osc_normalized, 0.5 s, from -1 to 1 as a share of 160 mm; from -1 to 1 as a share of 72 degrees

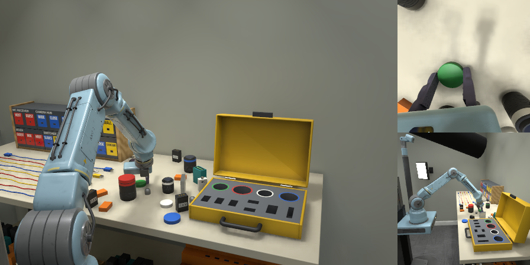R 673 180 17, 29 17 -94, 49 -87 0, 48. Base. Camera -336 -465 544, 89 37 -27, 38 -93 -2

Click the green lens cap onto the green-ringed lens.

[0.201, 0.183, 0.295, 0.001, -0.002, -0.071, -0.06, 0.000, 0.000, 0.000]
